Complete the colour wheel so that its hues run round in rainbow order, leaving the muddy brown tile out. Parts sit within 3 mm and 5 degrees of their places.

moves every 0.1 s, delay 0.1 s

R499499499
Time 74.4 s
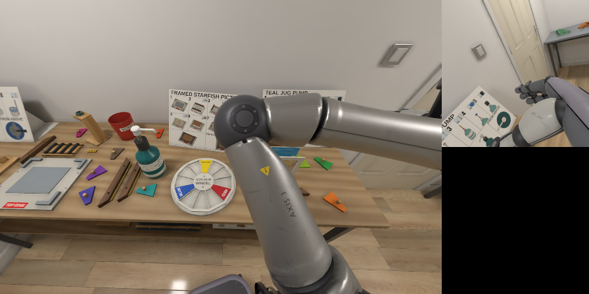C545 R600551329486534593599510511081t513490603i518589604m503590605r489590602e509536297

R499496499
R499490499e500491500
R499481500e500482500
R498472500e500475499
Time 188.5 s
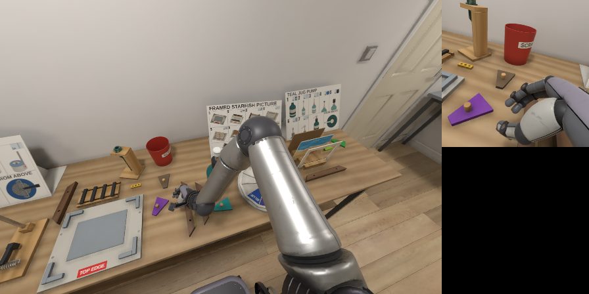C545 R453652324439578487479500598021t513523604i520556605m505557605r492533555e522555311

R474506511500469500500
R482508510500477499500
R490507506500487500500
hold
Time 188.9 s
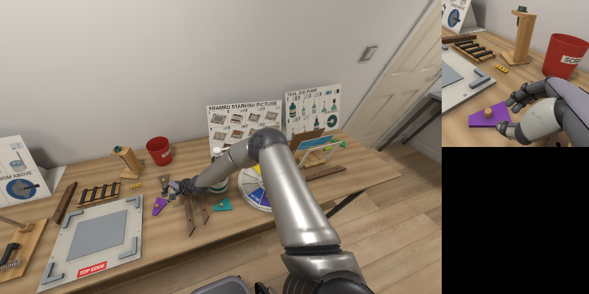C545 R443654327449578464442500582021t513523604i520556605m505557605r492533555e529567315

hold
hold
hold
R489503497t500497500i500503500m500502500
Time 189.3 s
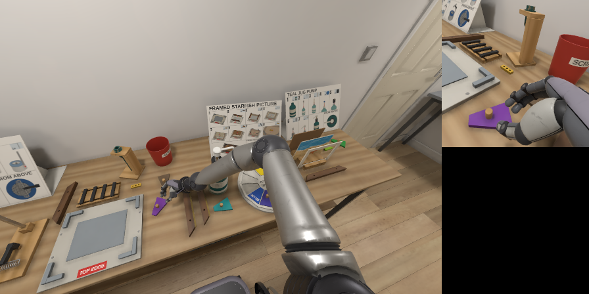C545 R442655328451578461438500579021t513523604i520556605m505557605r492533555e532572316

R478507494
R472511492
R472514493
R480517495
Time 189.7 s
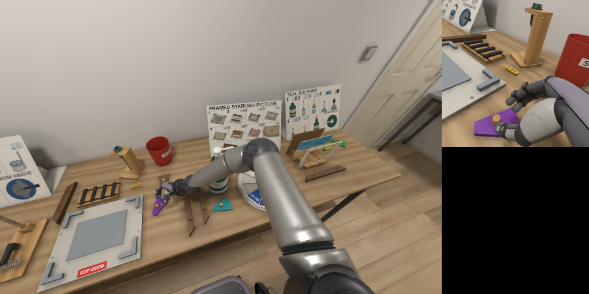C545 R435658326451578461438500579026t512520604i520559605m505558605r492533555e526573315

R487518496
R494518498
R498516499501501500500
R500513499
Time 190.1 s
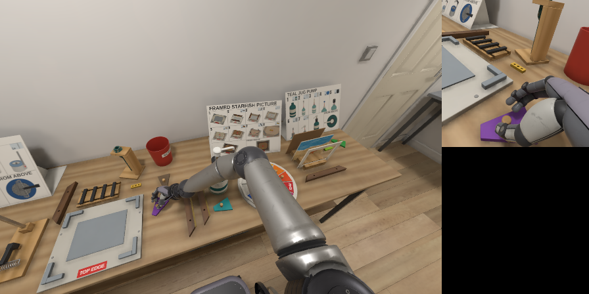C545 R431664325451578461438500579026t512520604i520559605m505558605r492533555e521580314

R500510499
R500506499
hold
hold
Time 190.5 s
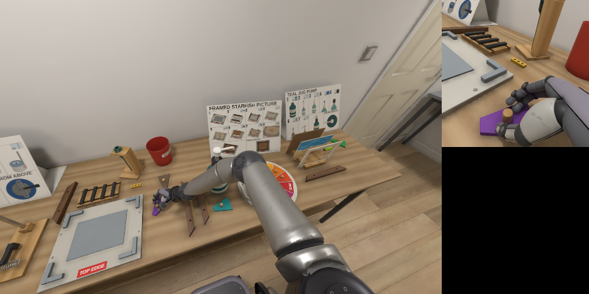C545 R431668325450578462439500579026t512520604i520559605m505558605r492533555e520583313

hold
Rt500505500i500495500m500496500
R499500498
Rt500505500i500495500
Rt500504500i499495500m500496500
Rt500504500i500495500m500496500
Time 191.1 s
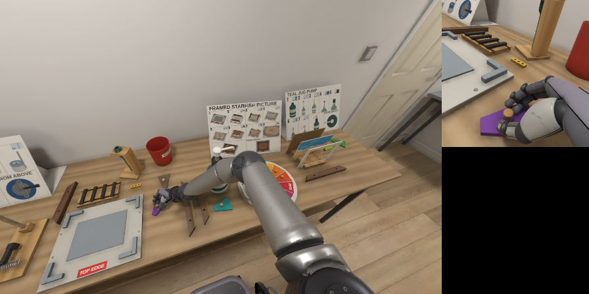C545 R431668325450578462439500579018t513524604i520554605m505555605r492533555e520584313

Rt500504500i500495500
Rt500504500i500495500m500496500
Rt500501500i500494500m500496501
Rt500499500i500499500m500498501
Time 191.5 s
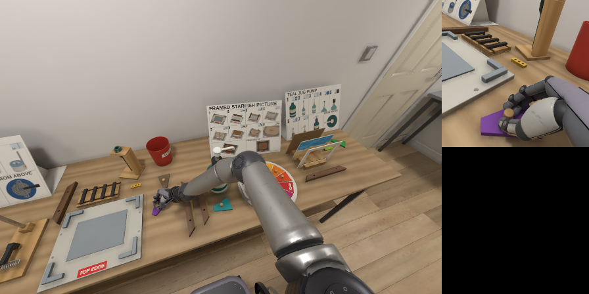C545 R431668325450578462439500579010t513528605i520549606m506552605r492533555e520584313

Rt500505499i499498499m500500499
R500500499t501510497i499497498m499499498r500500498
hold
Rt501509497i499495498m500497499r500500497
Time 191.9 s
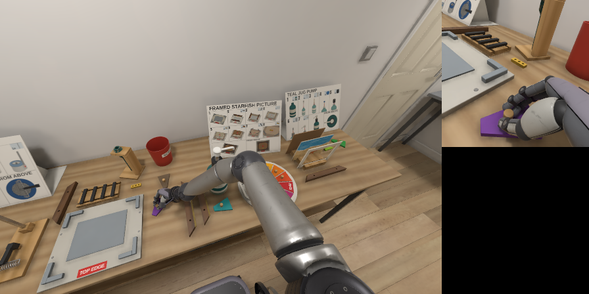C545 R431668325450578462439500579009t513528605i520548606m506551605r492533555e520583313

Rt501508498m500496499
Rr500500498
Rt501505499i499497499m500497500r500500498
hold
Rr500501498
Rm500499499r500499499
hold
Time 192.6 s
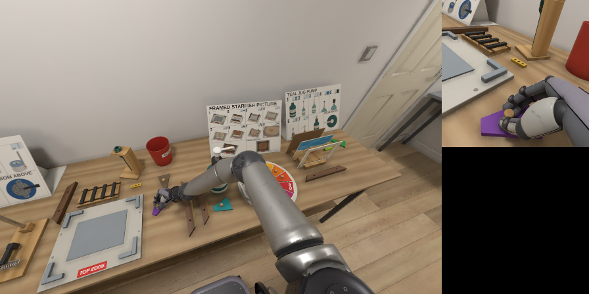C545 R431668325450578462439500579008t513528605i520548605m506551605r492533550e520583313

hold
Rr500499499
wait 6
R500491499
R502481498
R511471495499502501500
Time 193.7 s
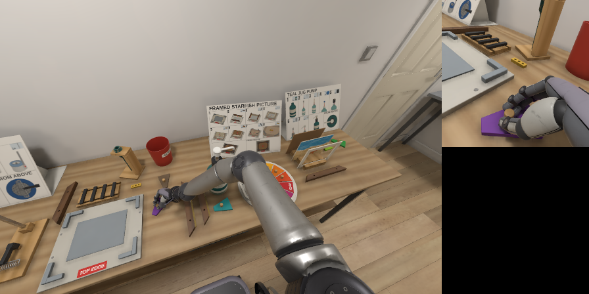C545 R431667325450578462439500579008t513529605i520548605m506551605r492532549e520583313

R522466490498506503500
R535468484498516503500
R545473480499526502500
R552481479500533500500
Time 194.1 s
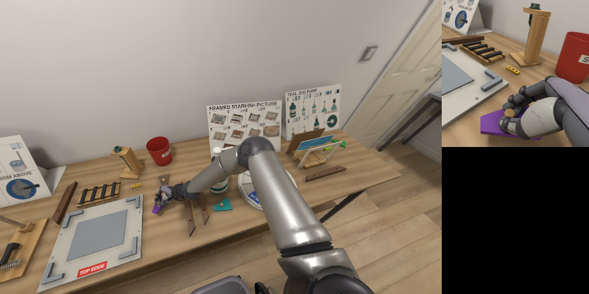C545 R437657322445576465445499584008t513529605i520548605m506551605r492532549e523569314

R554487481501537499500
R554491484502538498500
R553493485502538497500
R552494486501538496500
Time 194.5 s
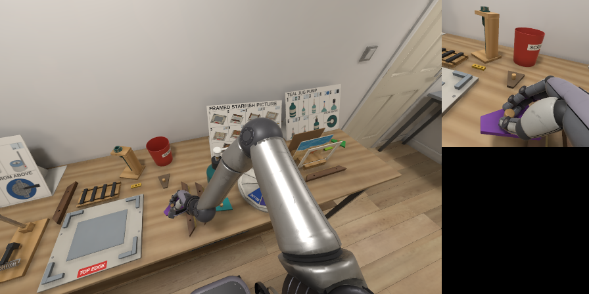C545 R455651317435576491485499599008t513529605i520548605m506551605r492532549e522556311

R551495487501538496500
R551496489500538496500
R551497491500538496500
R550498494500538496500
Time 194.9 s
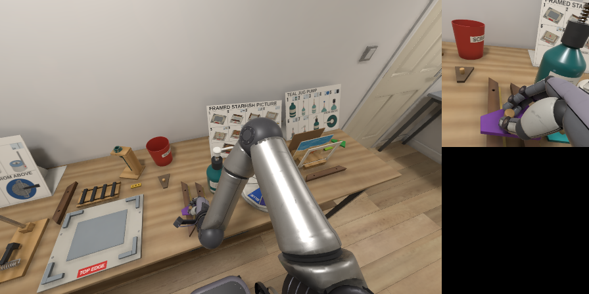C545 R474649314441578521531498595008t513529605i520548605m506551605r492532549e522556312

R551499495499538496500
R551499497499538497500
R552499499498538497500
R554500502498538497500
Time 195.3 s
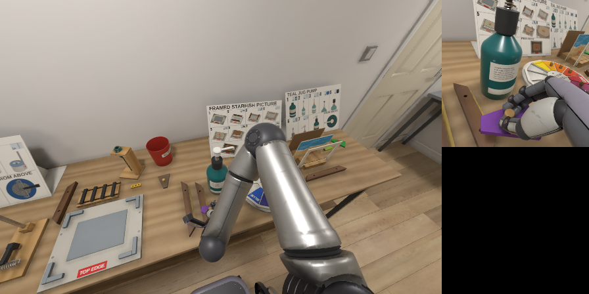C545 R493648313460581543570496572008t513529605i520548605m506551605r492532549e527561314

R554500504498537497500e530502503
R556501506497537497500e530494500
R557501509497536498500e534491497
R558501512497535498500e543493495
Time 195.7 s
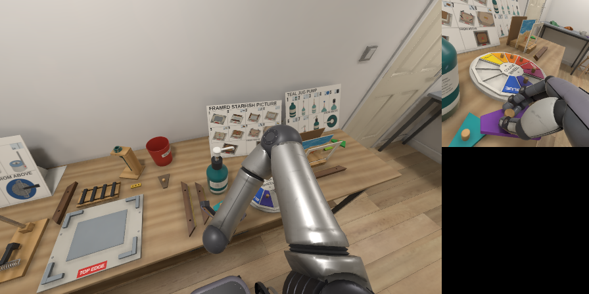C545 R513648315485583554594495534008t513529605i520548605m506551605r492532549e537563315

R561502514497534499500
R563503518496532499500
R565504522496530499500
R566505526497524499500
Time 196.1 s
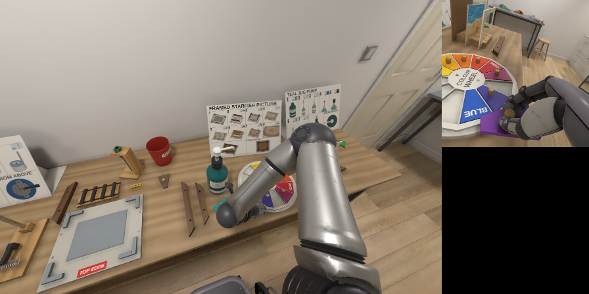C545 R536649320509585551600494492008t513529605i520548605m506551605r492532549e554560312

R564505529498519500500
R553505527499511500500
R540504522
R523502513
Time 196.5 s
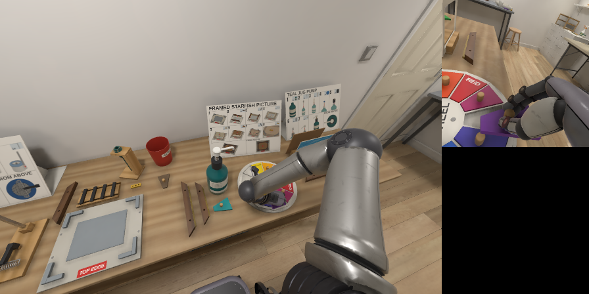C545 R559651330521587544594494467008t513529605i520548605m506551605r492532549e570559305

hold
hold
hold
hold
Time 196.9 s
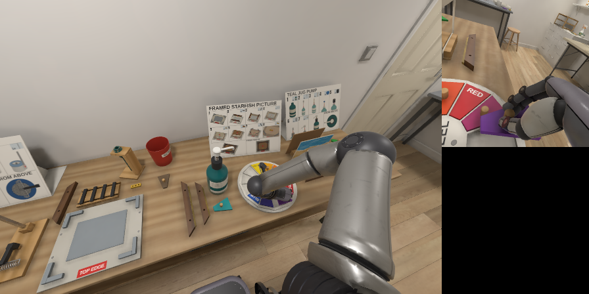C545 R565652333522587544594493467008t513529605i520548605m506551605r492532549e573559303

hold
hold
R498499499
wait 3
R499507502
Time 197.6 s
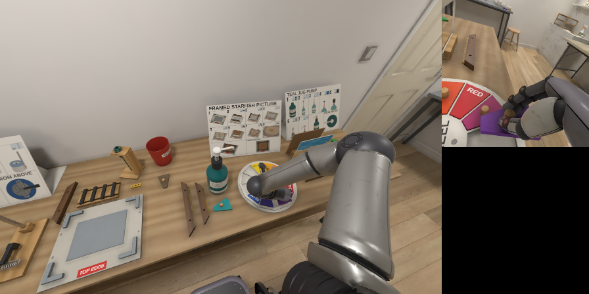C545 R565652333522587544594493467008t513529605i520548605m506551605r492532549e573559303

R499514504500499501500
R499518504
R499517502
R499515501500499500500
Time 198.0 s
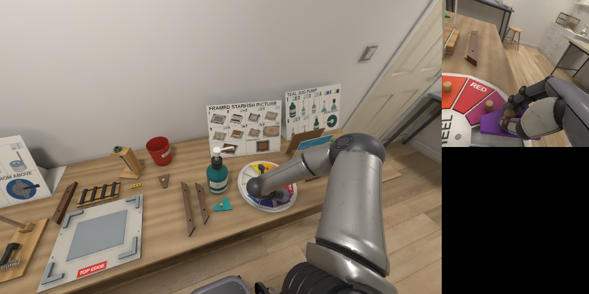C545 R564657334521587544594494467008t513529605i520548605m506551605r492532549e572561305

R499512500
R499510500
R499509500499500500500
R499507501
